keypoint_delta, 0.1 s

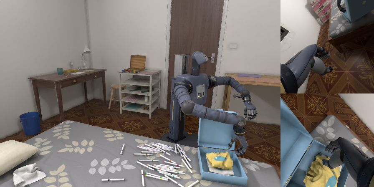R 618 671 1001, -42 88 22, 86 46 -22, 31, tips 15 24 124, 21 70 125, 4 70 125, -12 71 121, -27 73 109. L 939 615 1394, -1 100 -9, 2 9 100, 34, tips 15 -23 124, 21 -71 125, 4 -72 125, -13 -72 122, -28 -74 109. Base. Camera 791, 0 28 96, 100 0 0

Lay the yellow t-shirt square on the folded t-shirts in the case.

R499492500500501499508504497t500500500i500501500m500500500r500500500l500500500 L500500500500500496500500505t500499500m500500499l500500500 B500500500
